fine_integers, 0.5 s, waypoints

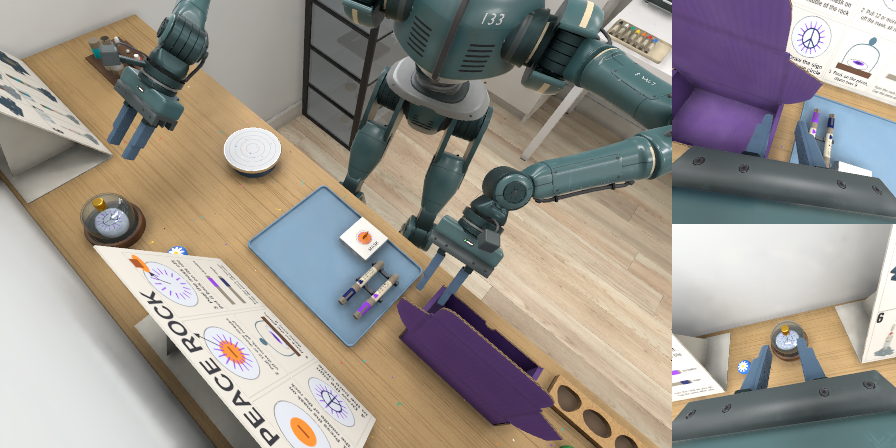R 642 -427 187, 72 -24 -65, -31 -95 1, 36. L 604 166 121, 69 -13 -71, -20 -98 -1, 32. Base. Camera 925 64 743, -50 -14 -86, -43 90 10
64185,-42683,18746,27010,-4226,12461,3577,60357,16578,12094,28267,-2828,11728,3239,0,0,0

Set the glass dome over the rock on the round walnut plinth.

done
